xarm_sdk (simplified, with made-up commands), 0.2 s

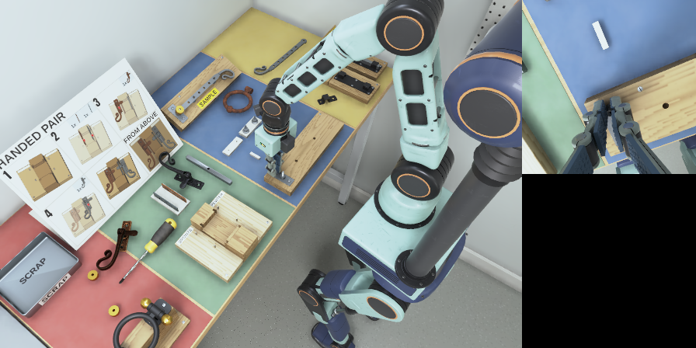R 364 101 43, 0 0 -100, -3 -100 0, 8. Base. Camera -68 633 1045, 37 -41 -83, -74 -67 -1
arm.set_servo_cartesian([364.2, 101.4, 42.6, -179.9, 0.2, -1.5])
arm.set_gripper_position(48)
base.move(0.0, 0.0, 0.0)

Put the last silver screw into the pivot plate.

arm.set_servo_cartesian([362.6, 98.7, 43.6, -180.3, 0.4, -28.5])
arm.set_gripper_position(3)
base.move(0.0, 0.2, 0.0)
